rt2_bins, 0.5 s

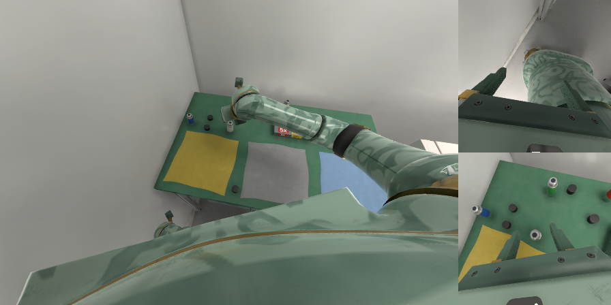R 542 -129 879, 57 6 -82, 11 -99 0, 60. L 178 183 559, 0 1 -100, 0 -100 -1, 110. Base. Camera 131 -16 1351, 46 -12 -88, -24 -97 0

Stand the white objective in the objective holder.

0 128 132 122 127 128 131 115 128 128 128 128 128 128 0 128 128 128
